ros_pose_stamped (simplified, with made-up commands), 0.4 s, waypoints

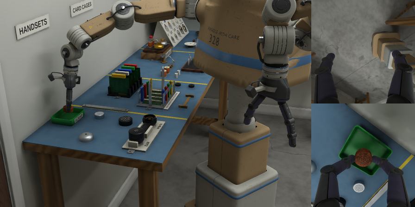R 539 -460 63, 15 -5 -99, -37 -93 -1, 34, tips 0 -25 146, 0 26 146. L 360 434 266, 0 0 -100, 0 -100 0, 126, tips 0 75 146, 0 -74 147. Base. Camera 1124 1047 754, -52 -76 -40, -82 57 -2
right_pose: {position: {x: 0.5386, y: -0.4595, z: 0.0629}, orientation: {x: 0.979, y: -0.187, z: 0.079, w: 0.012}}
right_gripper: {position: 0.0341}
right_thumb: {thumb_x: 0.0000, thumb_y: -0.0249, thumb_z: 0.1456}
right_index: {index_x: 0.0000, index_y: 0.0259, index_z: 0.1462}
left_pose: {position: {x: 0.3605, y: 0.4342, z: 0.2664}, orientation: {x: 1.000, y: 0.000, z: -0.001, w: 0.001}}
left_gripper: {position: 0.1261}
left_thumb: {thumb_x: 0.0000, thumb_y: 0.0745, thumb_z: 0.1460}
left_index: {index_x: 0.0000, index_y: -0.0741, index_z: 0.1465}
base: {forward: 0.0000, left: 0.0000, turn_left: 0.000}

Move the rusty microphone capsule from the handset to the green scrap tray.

right_pose: {position: {x: 0.5360, y: -0.4642, z: 0.0297}, orientation: {x: 0.979, y: -0.187, z: 0.075, w: 0.011}}
right_gripper: {position: 0.0194}
right_thumb: {thumb_x: 0.0000, thumb_y: -0.0149, thumb_z: 0.1426}
right_index: {index_x: 0.0000, index_y: 0.0109, index_z: 0.1422}
left_pose: {position: {x: 0.3605, y: 0.4341, z: 0.2664}, orientation: {x: 1.000, y: 0.000, z: 0.000, w: 0.000}}
